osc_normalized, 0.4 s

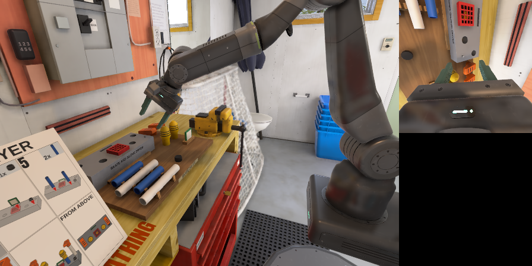R 671 97 148, 58 4 -81, 81 7 58, 64. Base. Camera 244 637 376, 39 -83 -39, -91 -41 -3

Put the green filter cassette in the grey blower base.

[-0.069, -0.139, 0.012, 0.261, 0.004, -0.377, -0.17, 0.000, 0.000, 0.000]
